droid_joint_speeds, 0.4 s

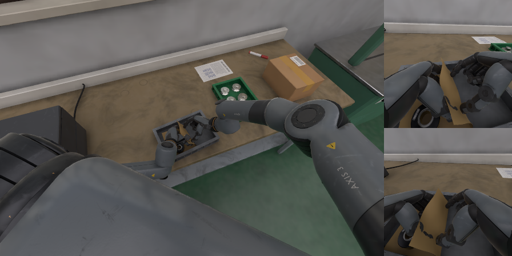R joints 81 -1 -126 48 -155 -20 -52, 460 194 851, -47 39 -79, 71 70 -7, 46, tips 16 4 123, 27 89 125, 6 44 75, -13 40 67. L joints -10 45 -50 103 -35 -54 151, 437 213 837, 47 -37 -80, -54 -84 7, 55, tips 17 3 124, 28 -95 125, 6 -44 75, -13 -40 67. Torso joints 805. Camera 111 27 1544, 47 21 -86, 41 -91 0

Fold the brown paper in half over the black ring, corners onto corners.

[0.00, 0.02, 0.00, 0.00, 0.00, -0.02, 0.00, 0.51, 0.004, 0.000, 0.000, 0.000, 0.000, 0.000, 0.000, 0.000, 0.000, 0.000, 0.000, 0.000, 0.00, 0.00, 0.00, 0.00, 0.00, 0.00, 0.00, 0.43, 0.000, 0.000, 0.000, 0.000, 0.000, 0.000, 0.000, 0.000, 0.000, 0.000, 0.000, 0.000, 0.000]
